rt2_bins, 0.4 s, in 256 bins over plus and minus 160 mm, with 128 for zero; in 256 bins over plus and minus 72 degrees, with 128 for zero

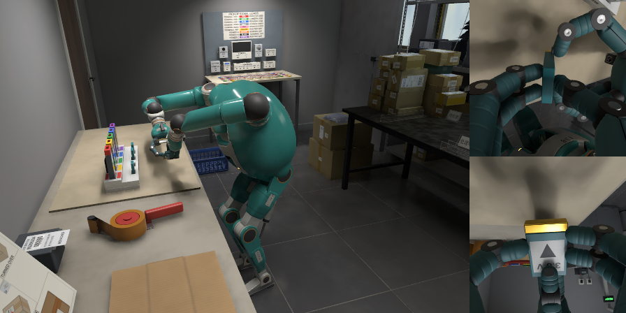R 439 91 94, 1 71 -70, -100 0 -2, 32, tips 0 -26 130, 12 24 131, -12 23 131. L 438 122 119, 3 -71 -70, -3 -70 71, 6, tips 0 12 145, 12 -11 146, -12 -12 146. Base. Camera 774 1434 637, -41 -83 -38, -89 45 -3

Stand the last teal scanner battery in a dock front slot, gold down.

0 128 117 138 128 128 128 168 128 122 128 128 134 128 128 134 128 132 124 130 131 132 132 255 128 127 127 128 130 127 128 129 127 128 128 128
